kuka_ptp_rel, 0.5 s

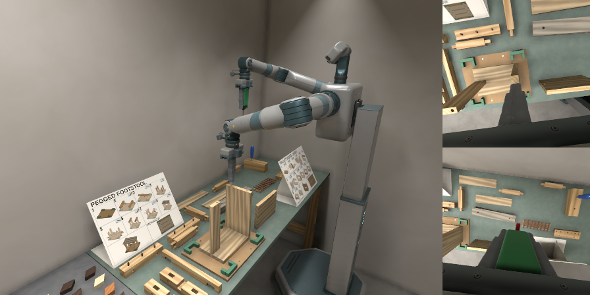R joints 107 -7 -82 71 104 -100 82, 560 174 585, 1 1 -100, -2 -100 -1, 42. L joints 59 100 -77 118 86 -71 19, 352 599 304, 0 0 -100, 0 -100 0, 0. Torso joints 930. Base. Camera -274 1532 823, 57 -77 -31, -80 -60 1

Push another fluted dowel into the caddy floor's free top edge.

R: PTP_REL {A1 -0.03, A2 -0.68, A3 -0.14, A4 -1.28, A5 -0.10, A6 -0.15, A7 -0.63}
R: GRIP(31.5)
L: PTP_REL {A1 -1.60, A2 -1.25, A3 -1.74, A4 -1.68, A5 -1.25, A6 2.96, A7 -0.19}
L: GRIP(0.2)
